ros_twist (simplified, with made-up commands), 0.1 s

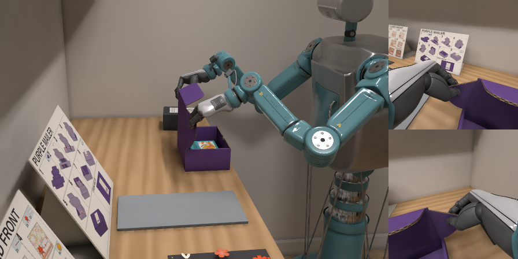R 629 -210 190, 44 55 -71, 78 -62 0, 0, tips 14 40 123, 22 50 125, 4 55 125. L 628 102 190, 45 -55 -71, -78 -63 0, 0, tips 14 -39 124, 22 -49 125, 4 -53 126. Base. Camera 826 1451 627, -14 -94 -32, -99 14 2

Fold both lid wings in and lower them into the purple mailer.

right_twist: {linear: {x: -0.038, y: 0.023, z: 0.003}, angular: {x: -0.06, y: -0.01, z: -0.33}}
right_gripper: {position: 0.000}
right_thumb: {thumb_x: 0.000, thumb_y: 0.000, thumb_z: 0.000}
right_index: {index_x: 0.000, index_y: 0.000, index_z: 0.000}
right_middle: {middle_x: 0.000, middle_y: 0.000, middle_z: 0.000}
left_twist: {linear: {x: -0.026, y: -0.030, z: 0.000}, angular: {x: 0.01, y: -0.01, z: 0.39}}
left_gripper: {position: 0.000}
left_thumb: {thumb_x: 0.000, thumb_y: 0.000, thumb_z: 0.000}
left_index: {index_x: 0.000, index_y: 0.000, index_z: 0.000}
left_middle: {middle_x: 0.000, middle_y: 0.000, middle_z: 0.000}
cmd_vel: {linear: {x: 0.000, y: 0.000}, angular: {z: 0.00}}
